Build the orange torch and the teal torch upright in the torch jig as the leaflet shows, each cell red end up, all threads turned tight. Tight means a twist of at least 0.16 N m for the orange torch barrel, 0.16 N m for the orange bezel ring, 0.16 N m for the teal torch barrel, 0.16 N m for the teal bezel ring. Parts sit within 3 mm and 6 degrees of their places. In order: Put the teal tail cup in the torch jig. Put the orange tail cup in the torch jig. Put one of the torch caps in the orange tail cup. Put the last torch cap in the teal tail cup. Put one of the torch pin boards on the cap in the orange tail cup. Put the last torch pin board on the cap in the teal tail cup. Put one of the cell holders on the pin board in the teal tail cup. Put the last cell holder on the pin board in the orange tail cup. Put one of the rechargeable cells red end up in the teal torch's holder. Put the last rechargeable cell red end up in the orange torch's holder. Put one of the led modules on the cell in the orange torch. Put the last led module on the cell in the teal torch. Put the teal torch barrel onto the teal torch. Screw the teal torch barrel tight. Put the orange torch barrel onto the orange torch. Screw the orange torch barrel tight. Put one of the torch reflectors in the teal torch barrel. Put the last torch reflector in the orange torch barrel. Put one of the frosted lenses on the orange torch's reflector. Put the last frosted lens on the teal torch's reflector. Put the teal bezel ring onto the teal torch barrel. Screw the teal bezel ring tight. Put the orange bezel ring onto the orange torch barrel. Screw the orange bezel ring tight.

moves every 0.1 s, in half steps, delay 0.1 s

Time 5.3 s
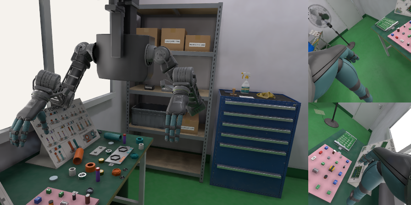C513 R396578423500600500474500403096t515488623i521606624m504606625r487607622e377563527 L521566423499600500525500597096t515512623i521394624m504394625r487393622e558563518

hold
L481490494500504500500
L452476486500510500500
L425460478500516500500
L410452474500518500500
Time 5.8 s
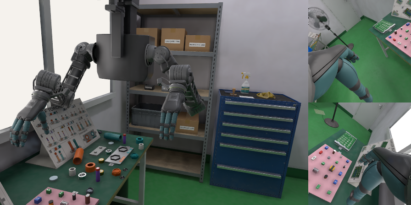C513 R396578423500600500474500403096t515488623i521606624m504606625r487607622e377563527 L515563421500600500529500596096t515512623i521394624m504394625r487393622e557562515

L403450474500520500500
L401450474500520500500
L401448474500522500500
L402448472500522500500
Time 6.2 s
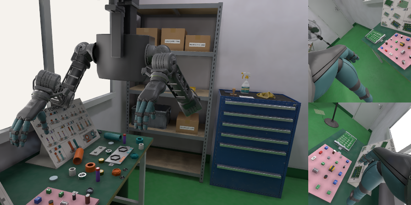C513 R396578423500600500474500403096t515488623i521606624m504606625r487607622e377563527 L492551415500600500545500590096t515512623i521394624m504394625r487393622e546556495

L402448472499520502500
L401448474499520502500
L401450474500520500500
L401450474500520500500
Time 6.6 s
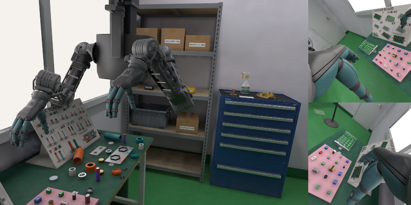C513 R396578423500600500474500403096t515488623i521606624m504606625r487607622e377563527 L472540409500600501557500582096t515512623i521394624m504394625r487393622e532549481

L402448472500520500500
L402448472498520501500
L401450474498520501500
L403450474500520500500
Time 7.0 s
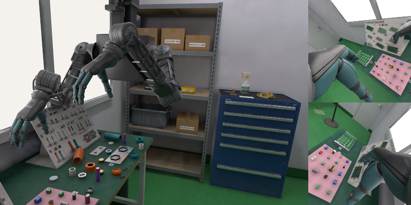C513 R396578423500600500474500403096t515488623i521606624m504606625r487607622e377563527 L452530403500600500568500573096t515512623i521394624m504394625r487393622e516537472

L413454477500520500500
L429462479498516501500e459440478
L454478487498510501500e481458486
hold
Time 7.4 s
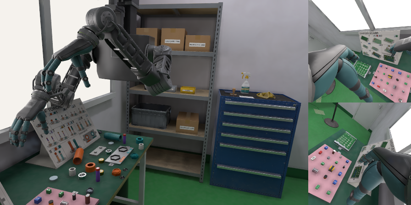C513 R395578423500600500474500403096t515488623i521606624m504606625r487607622e377563527 L437522399500600500576500564096t515512623i521394624m504394625r487393622e506525467

L496498499
hold
hold
Le488510505
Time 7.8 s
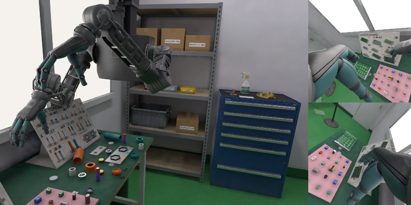C513 R396578423500600500474500403096t515488623i521606624m504606625r487607622e377563527 L436522399500600500577500564096t515512623i521394624m504394625r487393622e506525467

Le468518510
Le452524515
Le445522517
L500500500e440518520
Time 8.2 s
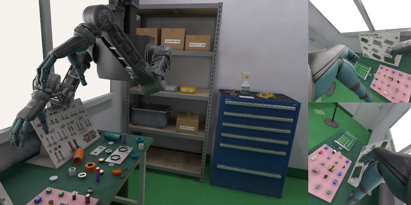C513 R396578423500600500474500403096t515488623i521606624m504606625r487607622e377563527 L436522399500600500577500564096t515512623i521394624m504394625r487393622e498529470

L500498500e442512521
Le444508521
hold
hold
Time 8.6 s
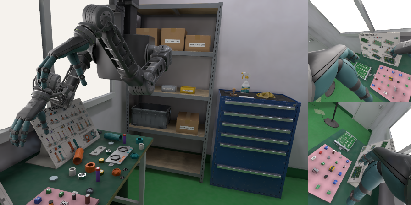C513 R395578423500600500474500403096t515488623i521606624m504606625r487607622e377563527 L436522399499600500577500564096t515512623i521394624m504394625r487393622e487531473

hold
hold
hold
hold
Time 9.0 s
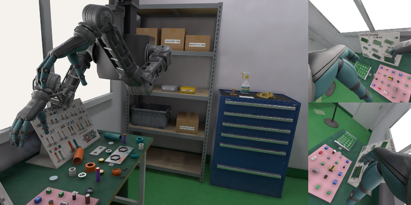C513 R396578423500600500474500403096t515488623i521606624m504606625r487607622e377563527 L436522399500600500577500564096t515512623i521394624m504394625r487393622e487531473

R500492500 L500492500e493494502
R500480500e500480500 L500480500e493480502
R500464500e500464500 L498464499e496464501
R501452498e501454498 L500452500e500454500
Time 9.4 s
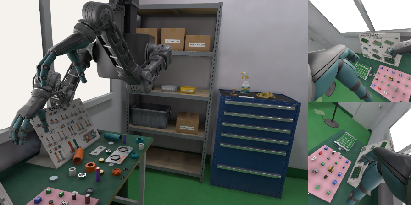C513 R396574423500600500474500403096t515488623i521606624m504606625r487607622e377559527 L436518399500600500577500564096t515512623i521394624m504394625r487393622e487527474

R500444500e499452496 L500442500e499446498
R500446500e501454498 L500448500e499450498
R500452500e501456498 L500452500e500454500
R500458500e500456500 L500460500e500458500
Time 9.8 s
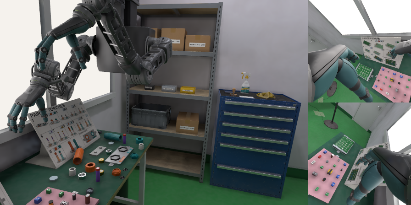C513 R396563423500600500474500403096t515488623i521606624m504606625r487607622e377550526 L436507399500600500577500564096t515512623i521394624m504394625r487393622e486517473

R500458500e500456500 L500456500e500456500
R500458500e500456500 L500458500e500456500
R500456500e500456500 L500456500e500456500
R500458500e500456500 L500458500e500458500
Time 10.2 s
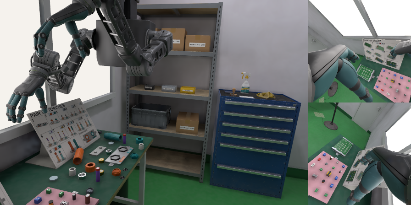C513 R396554423500600500474500403096t515488623i521606624m504606625r487607622e377540526 L436498399500600500577500564096t515512623i521394624m504394625r487393622e486508473

R500466500e499460504 L500466500e501464502
R500482500e501472504 L500482500e501478502
hold
hold
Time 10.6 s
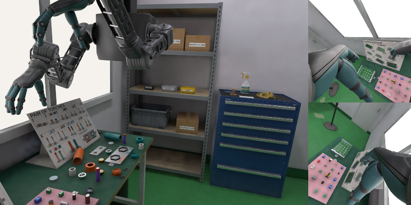C513 R396549423500600500474500403096t515488623i521606624m504606625r487607622e377535527 L436494399500600500577500564096t515512623i521394624m504394625r487393622e487503474

hold
hold
hold
B502500500
B509500500
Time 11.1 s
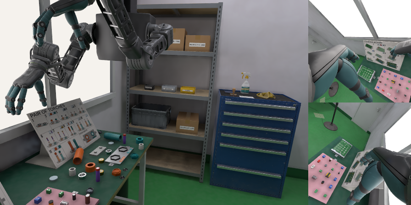C513 R396549423500600500474500403096t515488623i521606624m504606625r487607622e377535527 L436494399500600500577500564096t515512623i521394624m504394625r487393622e487503474

B519500500
B529500499
B538500499
B546500499
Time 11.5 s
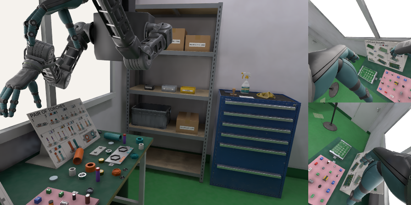C513 R393549415500600500474500403096t515488623i521606624m504606625r487607622e375535521 L434494391500600500577500564096t515512623i521394624m504394625r487393622e485503467

B553500499
B559500499
B564501498
B569501498
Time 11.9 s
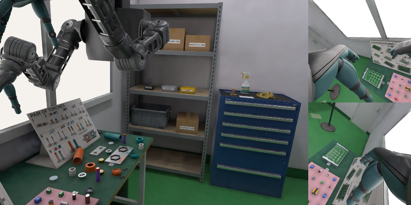C513 R386549390500600500474500403096t515488623i521606624m504606625r487607622e368535494 L427494366500600500577500564096t515512623i521394624m504394625r487393622e477503440

B572500498
B573500499
B573501499
R502500501 B571501499
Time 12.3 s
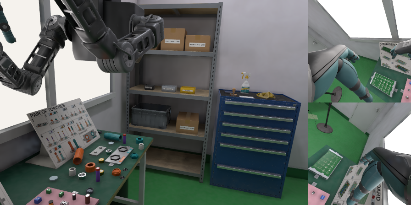C513 R378549364500600500473500404096t515488623i521606624m504606625r487607622e362535473 L419493340500600500577500564096t515512623i521394624m504394625r487393622e471503418

B569501498
B566501498
B561501499
B555500499
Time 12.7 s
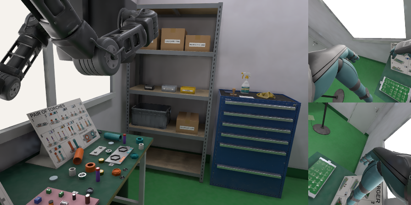C513 R370549334500600500473500404096t515488623i521606624m504606625r487607622e353535439 L410493310500600500578500563096t515512623i521394624m504394625r487393622e462503384

B547500499
B540501499
B531501499
B522500499
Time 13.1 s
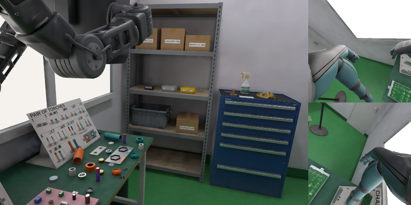C513 R365549318500600500473500404096t515488623i521606624m504606625r487607622e349535422 L406493293500600500578500563096t515512623i521394624m504394625r487393622e457503367

B512500500
hold
B500500503
B499500507
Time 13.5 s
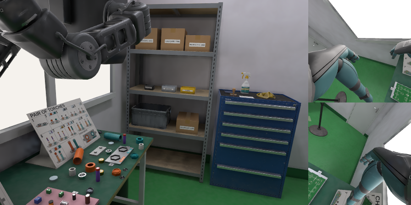C513 R365549315500600500473500404096t515488623i521606624m504606625r487607622e348535419 L405493290500600500578500563096t515512623i521394624m504394625r487393622e456503364

B500500511
B501500515
B501500518
B500500522
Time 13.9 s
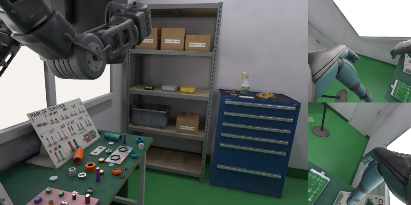C513 R371549313500600500477500403096t515488623i521606624m504606625r487607622e350535416 L412493290500600500575500566096t515512623i521394624m504394625r487393622e460503366

B500500526
B500500530
B500500534
B500500538
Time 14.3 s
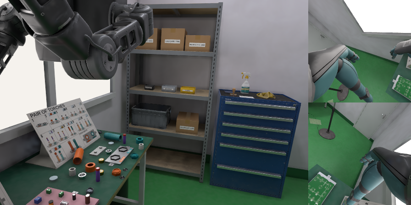C513 R383549308500600500485500401096t515488623i521606624m504606625r487607622e354535410 L426493289500600500569500572096t515512623i521394624m504394625r487393622e468503369

B500500541
B500500544
B500500548
B500500552
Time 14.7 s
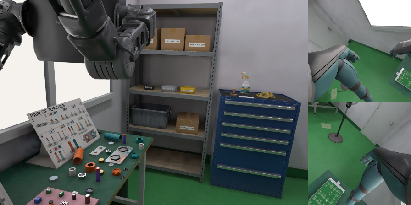C513 R403549304500600500498500400096t515488623i521606624m504606625r487607622e361535401 L448493290500600500560500580096t515512623i521394624m504394625r487393622e479503375

B500500555
B500500557
B500500560
B500500564
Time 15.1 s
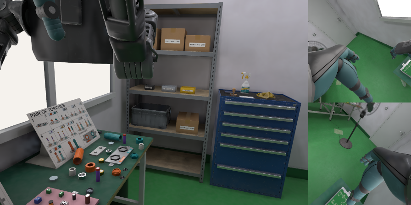C513 R429549302500600500514500401096t515488623i521606624m504606625r487607622e371535391 L475493296500600500546500589096t515512623i521394624m504394625r487393622e493503385

B500500567
B500500569
B500500571
B500500574
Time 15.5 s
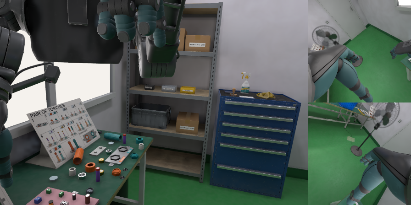C513 R460549306500600500533500406096t515488623i521606624m504606625r487607622e386535381 L507493309500600500527500596096t515512623i521394624m504394625r487393622e507503399

B500500577
B500500579
B500500581
B500500583
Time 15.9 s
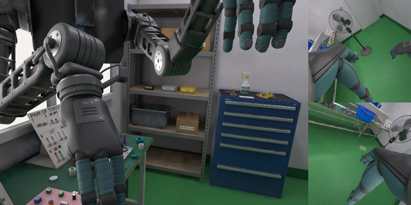C513 R490549315500600500551500414096t515488623i521606624m504606625r487607622e400535376 L535493327500600500508500600096t515512623i521394624m504394625r487393622e516503413

B500500584
B500500586
B500500587
B500500589
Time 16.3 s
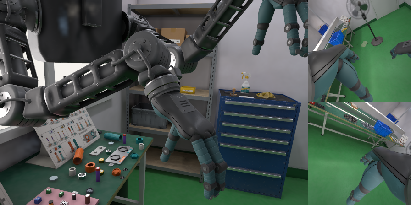C513 R523549335499600500570500429096t515488623i521606624m504606625r487607622e421535372 L564493358500600500483500599096t515512623i521394624m504394625r487393622e525503436

B500500590
B500500591
B500500591
B500500592
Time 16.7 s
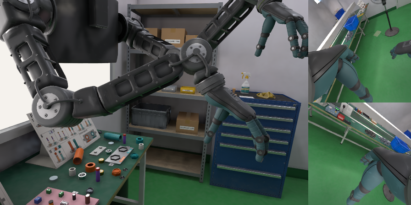C513 R553549364499600500586501449096t515488623i521606624m504606625r487607622e444535373 L586493397500600500459500591096t515512623i521394624m504394625r487393622e528503462

B500500593
B500500593
B500500593
B500500593
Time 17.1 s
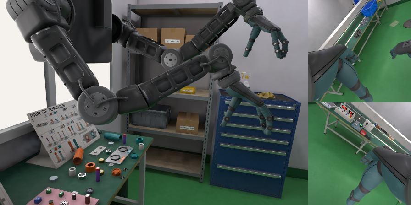C513 R576549405499600500597501477096t515488623i521606624m504606625r487607622e472535384 L598493447500600500434500575096t515512623i521394624m504394625r487393622e522503495

B500500593
B500500592
B500500592
B500500591
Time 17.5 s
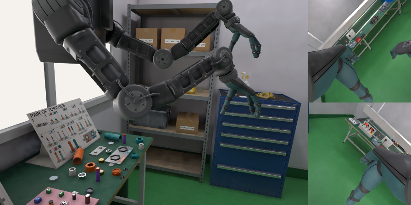C513 R585549446499600500600501504096t515488623i521606624m504606625r487607622e491535399 L596493492500600500416500555096t515512623i521394624m504394625r487393622e510503519

B500500590
B500500589
B500500588
B500500587
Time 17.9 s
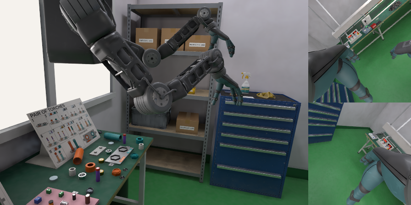C513 R584549482500600500597501526096t515488623i521606624m504606625r487607622e502535412 L585493530500600500406500534096t515512623i521394624m504394625r487393622e497503534

B500500585
B500500583
B500500582
B500500580
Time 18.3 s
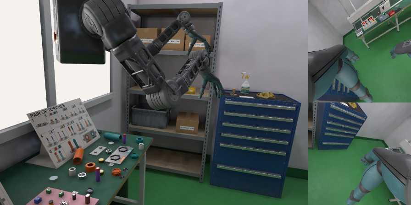C513 R573549524500600499586500551096t515488623i521606624m504606625r487607622e513535437 L560493570500600500400500508096t515512623i521394624m504394625r487393622e472503551

B500500578
B500500575
B500500573
B500500570
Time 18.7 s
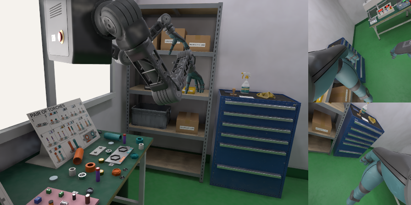C513 R558549551500600499574500567096t515488623i521606624m504606625r487607622e516535452 L537493593500600500401500488096t515512623i521394624m504394625r487393622e456503558

B500500568
B500500565
B500500562
B500500559
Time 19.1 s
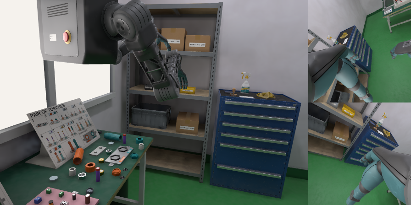C513 R536549577500600499558500581096t515488623i521606624m504606625r487607622e516535473 L506493614500600500405500467096t515512623i521394624m504394625r487393622e432503562

B500500556
B500500553
B500500549
B500500546
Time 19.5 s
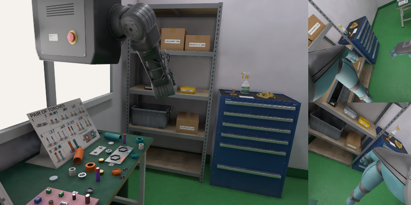C513 R516549592500600500545500589096t515488623i521606624m504606625r487607622e513535487 L482493624500600500412500453096t515512623i521394624m504394625r487393622e417503561

B500500542
B500500539
B500500535
B500500532
